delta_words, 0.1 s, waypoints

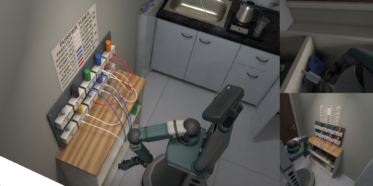R -28 1967 792, -62 63 47, -68 -13 -72, 0, tips 18 38 107, 19 52 108, 7 44 64. Base. Camera 2517, 5 80 60, 100 -6 0

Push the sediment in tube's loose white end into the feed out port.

R up 90 near 50 tipnear 24 cw 11 tipright 14t502513492i503488492m500501498 B500500499
